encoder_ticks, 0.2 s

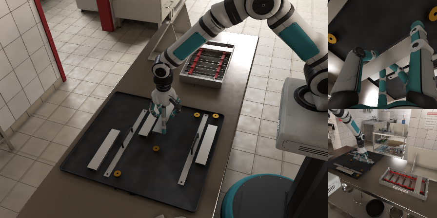R joints -9 38 99 0 43 9, 610 91 60, 1 0 -100, 100 0 1, 39, tips 0 -29 146, 96 -31 143, 15 22 146, -15 22 146, -96 -31 142. Torso joints 742. Base. Camera 278 907 933, 27 -67 -69, -94 -34 -4
1941,2485,3169,2046,2534,2155,39,0,-29,146,96,-31,143,15,22,146,-15,22,146,-96,-31,142,742,0,0,2048

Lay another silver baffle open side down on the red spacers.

1959,2450,3178,2046,2560,2109,24,0,-16,141,95,-31,143,13,12,142,-13,12,142,-96,-31,143,742,0,0,2048
